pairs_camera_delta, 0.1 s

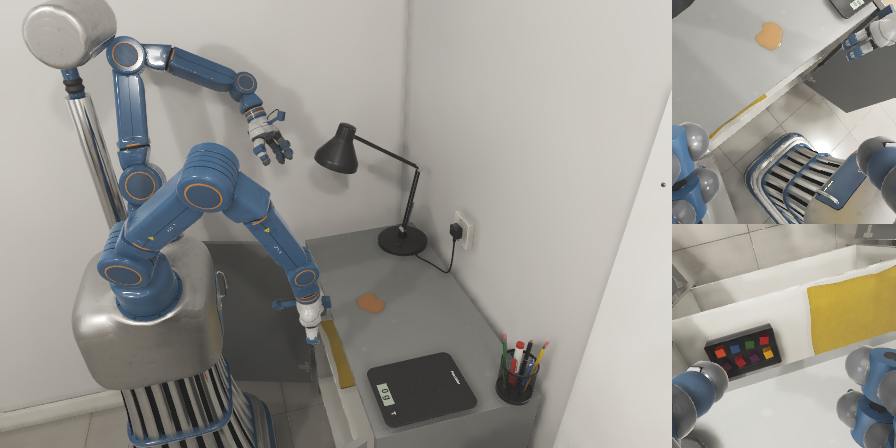R -51 250 1228, 12 71 69, 2 -70 72, 63, tips 0 -43 116, 15 43 117, -15 43 117. L -176 -194 1412, 42 91 3, -40 21 -89, 81, tips 0 53 116, 15 -50 117, -15 -50 117. Camera 1760, -4 -85 -53

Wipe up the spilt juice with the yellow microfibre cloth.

R: position x=-22 y=+29 z=+22 rotation rx=+3.6 ry=+4.2 rz=+1.6 grip=-1 thumb thumb_x=+0 thumb_y=-1 thumb_z=+0 index index_x=+0 index_y=+0 index_z=+1 middle middle_x=+0 middle_y=+0 middle_z=+1 | L: position x=+0 y=+4 z=-7 rotation rx=-3.9 ry=+7.9 rz=-1.9 grip=+1 thumb thumb_x=+0 thumb_y=+1 thumb_z=+0 index index_x=+0 index_y=-1 index_z=+0 middle middle_x=+0 middle_y=-1 middle_z=+0
